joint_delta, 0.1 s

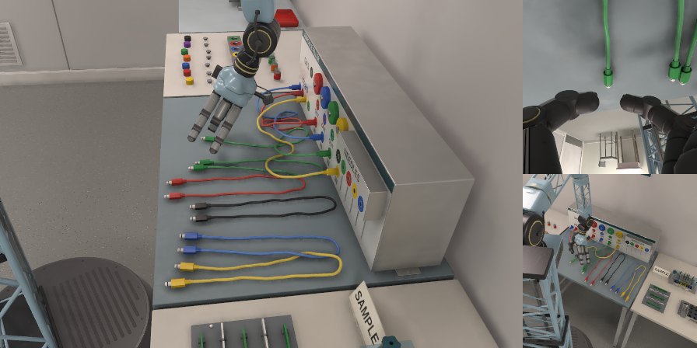R joints 13 71 -4 103 27 32 94, 520 -91 913, -33 27 -91, -71 -70 5, 25, tips 0 -25 158, 30 124 157, 0 23 160, -30 125 157. Torso joints 857. Camera 35 -1026 1566, 44 65 -62, 84 -54 3

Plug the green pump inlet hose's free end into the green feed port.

R500506501496499498497501t500500500i500501500m500500500r500500500
